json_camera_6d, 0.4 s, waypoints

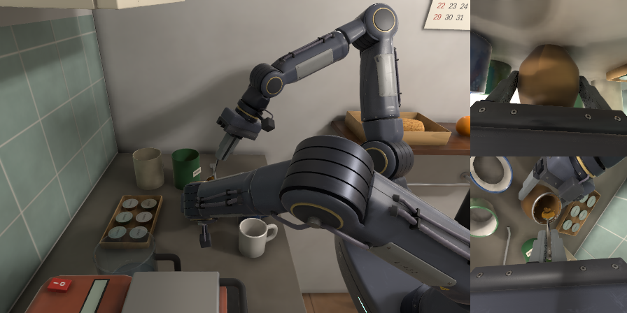R -34 -5 774, -50 81 31, -69 -16 -70, 7. L -81 136 814, -4 20 98, -100 -1 -4, 90. Camera 563, 3 -88 -48
{"right": {"position": [-0.034, -0.005, 0.774], "rotation": [0.517, 0.566, -0.642, -0.694, -0.161, -0.701], "gripper": 0.007}, "left": {"position": [-0.081, 0.136, 0.814], "rotation": [-0.004, 0.980, -0.199, -0.999, -0.013, -0.043], "gripper": 0.090}}

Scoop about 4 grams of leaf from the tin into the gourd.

{"right": {"position": [-0.037, -0.031, 0.773], "rotation": [0.270, 0.495, -0.826, -0.843, -0.292, -0.451], "gripper": 0.000}, "left": {"position": [-0.080, 0.135, 0.814], "rotation": [-0.004, 0.980, -0.199, -0.999, -0.013, -0.043], "gripper": 0.083}}
